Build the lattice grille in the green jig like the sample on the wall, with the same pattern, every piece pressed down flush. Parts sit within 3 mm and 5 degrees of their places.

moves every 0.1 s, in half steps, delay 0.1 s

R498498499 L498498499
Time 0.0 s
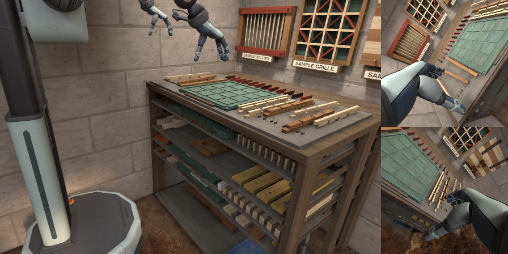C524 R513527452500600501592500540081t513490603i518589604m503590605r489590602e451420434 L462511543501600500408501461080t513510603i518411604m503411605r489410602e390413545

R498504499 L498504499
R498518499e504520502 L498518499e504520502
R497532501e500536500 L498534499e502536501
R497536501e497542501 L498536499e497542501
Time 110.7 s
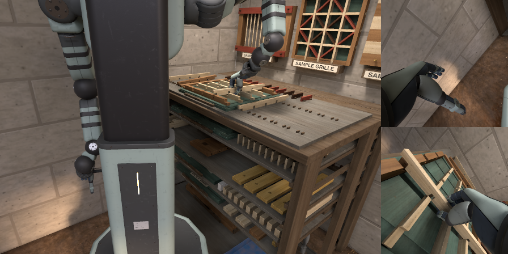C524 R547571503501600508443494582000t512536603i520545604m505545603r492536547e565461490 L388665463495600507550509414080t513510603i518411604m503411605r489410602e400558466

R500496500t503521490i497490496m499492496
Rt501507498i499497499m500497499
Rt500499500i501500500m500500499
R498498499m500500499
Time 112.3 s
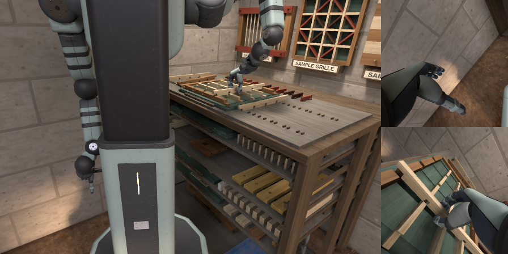C524 R545566503500600503443497582021t512522605i520556605m505556605r492534555e561457493 L388665463495600507550509414080t513510603i518411604m503411605r489410602e400558466

R493494497
hold
R502500496500498500500
hold
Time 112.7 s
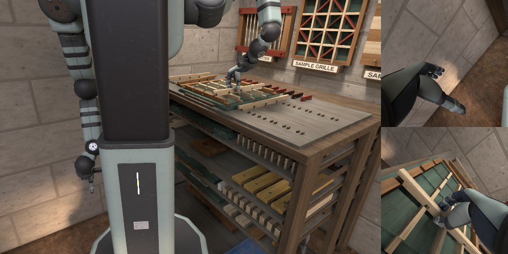C524 R544565502500600501443499582021t512523605i520556605m505556605r492534555e558454494 L388665463495600507550509414080t513510603i518411604m503411605r489410602e400558466

hold
R494494498
R493490495497500501500
R485490489495500507500
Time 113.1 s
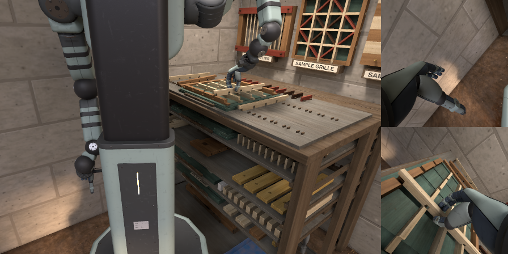C524 R544564502500600500443500582021t512523605i520556605m505556605r492534555e558454494 L388665463495600507550509414080t513510603i518411604m503411605r489410602e400558466

R476494484494500510500
R470496477490500513500
R466498473489500515500
R467498476490500513500
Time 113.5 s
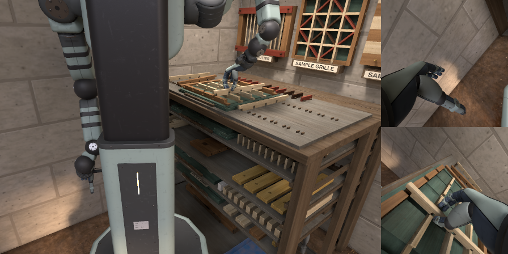C524 R538563498491599494443500582021t512523605i520556605m505556605r492534555e557453495 L388665463495600507550509414080t513510603i518411604m503411605r489410602e400558466

R472500480491500511500
R480500485494500508500
R487502490496500505500
R493508495
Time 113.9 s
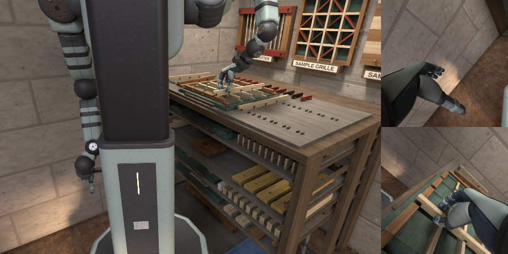C524 R533564495483598489443500582021t512523605i520556605m505556605r492534555e558455495 L388665463495600507550509414080t513510603i518411604m503411605r489410602e400558466

R497514497
hold
hold
hold
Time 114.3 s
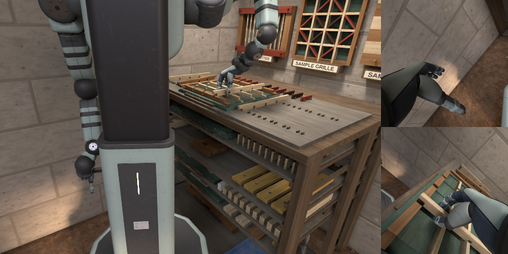C524 R532566494483598488443500582021t512523605i520556605m505556605r492534555e559457496 L388665463495600507550509414080t513510603i518411604m503411605r489410602e400558466

R498500499t501502500i500499500m500499500
Rt501506500i500496500m500496500
Ri500496500
Rt500505500i500495500m500496500
Rt500505500i500495500m500496500
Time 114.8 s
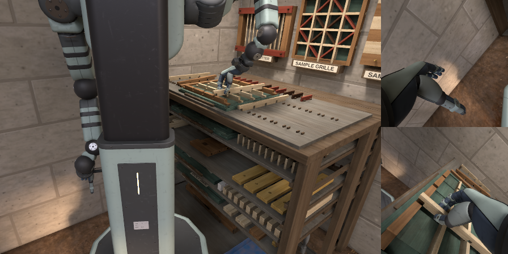C524 R532566494483598488443500582013t513527605i520553605m505553605r492534555e559457496 L388665463495600507550509414080t513510603i518411604m503411605r489410602e400558466

Rt500501500i500495500m500496500
Rt500499499i500495500m500496500
Ri500500499m500495500
R499498497i500501500m500495500
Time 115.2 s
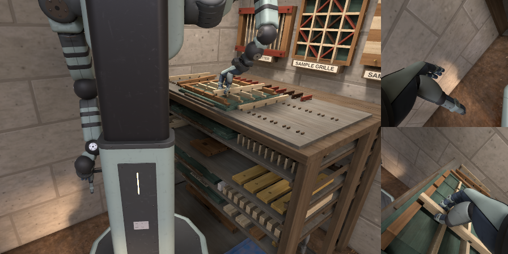C524 R532566494483598488443500582008t513527605i520548606m505548605r492534555e559457496 L388665463495600507550509414080t513510603i518411604m503411605r489410602e400558466

Rt500509498i499495499m500498499
Rt502524491i498487496m499491494r500500498
Rt505535481i496481491m499484489
Rt506537478i495480489m499482488r500500498
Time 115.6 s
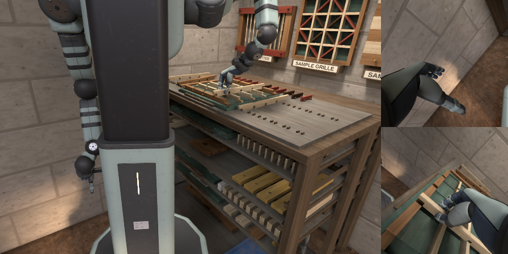C524 R533566494483598488443500582005t513530604i520547606m505547605r492534554e559457496 L388665463495600507550509414080t513510603i518411604m503411605r489410602e400558466

Ri495479489m499482488r500500498
Rr500500498
R499500497492498493500m499482489r500500498
R500502496486498488500i496479489r500500498
R500504496486500488500
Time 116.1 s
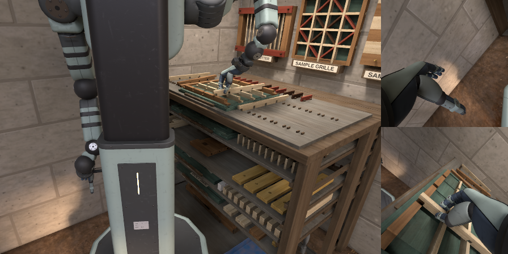C524 R533566494485598486442503582003t513531604i519547605m506547605r492534551e557456497 L388665463495600507550509414080t513510603i518411604m503411605r489410602e400558466

R500508494490500492500r500500498
R503512493496498498500
R504514491i496480490r500501498
R503518493503500503500
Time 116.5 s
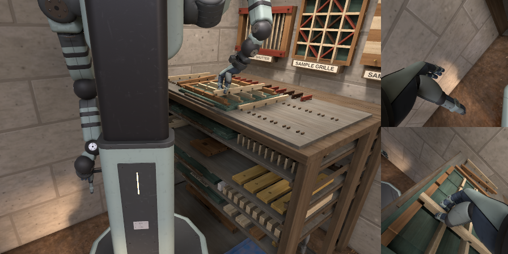C524 R532566494490597479442512581003t513530604i520547605m505546604r492534549e553454500 L388665463495600507550509414080t513510603i518411604m503411605r489410602e400558466

R503518493506500502500
R502514494504500502500
Rt505536478r500501499
R502510494500500500500
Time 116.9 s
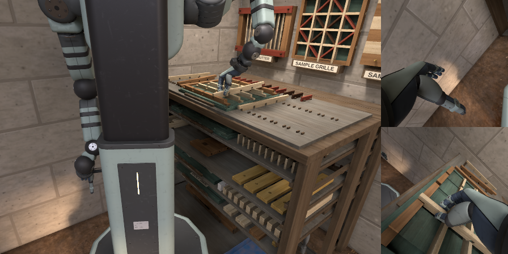C524 R532568494488598482442508581003t513530604i520547605m505546604r492535548e556457499 L388665463495600507550509414080t513510603i518411604m503411605r489410602e400558466

hold
hold
R502508496501502503500
R502506496503504508500
R503506497507506514500
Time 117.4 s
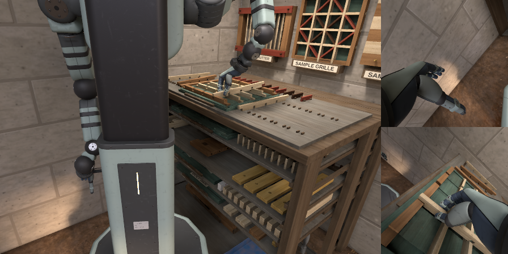C524 R532568494487598482442507581003t513530604i519546605m505546604r492536547e556457499 L388665463495600507550509414080t513510603i518411604m503411605r489410602e400558466

R503504497509504515500
R503504499504502510500
R500506500498502506500
R500506500
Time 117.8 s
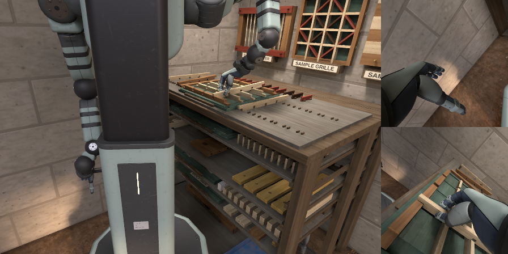C524 R533568494478597487444498583003t513531604i520547605m505547604r492536547e561460495 L388665463495600507550509414080t513510603i518411604m503411605r489410602e400558466

hold
hold
R500500500t504533481i496480490m499484491
R499496502t502524489i497486494m499489495
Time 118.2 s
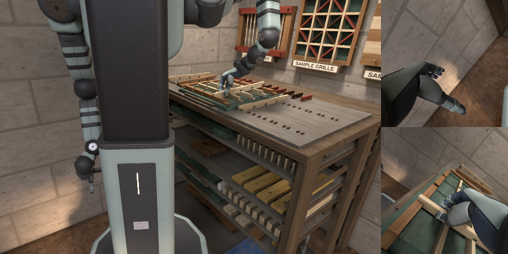C524 R533568494477596485444499583003t513531604i520547605m505547604r492536547e561460495 L388665463495600507550509414080t513510603i518411604m503411605r489410602e400558466

Rt501508497i499495498m500496498
Rt501500500i501500500m501500500
R498498499t501500500i501501500
R498498499500500500500t500500499m500501500
